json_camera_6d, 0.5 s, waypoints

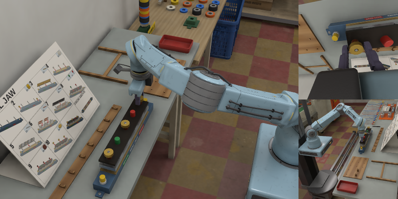R -30 -17 1375, 1 75 66, -26 64 -73, 34. Base. Camera 1003, 0 -75 -66
{"arm": {"position": [-0.030, -0.017, 1.375], "rotation": [0.966, 0.164, -0.198, -0.257, 0.637, -0.727], "gripper": 0.034}, "base": [0.000, 0.000, 0.000]}

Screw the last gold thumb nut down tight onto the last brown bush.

{"arm": {"position": [-0.047, -0.014, 1.371], "rotation": [0.663, -0.497, 0.560, 0.748, 0.435, -0.500], "gripper": 0.034}, "base": [0.000, 0.000, 0.000]}
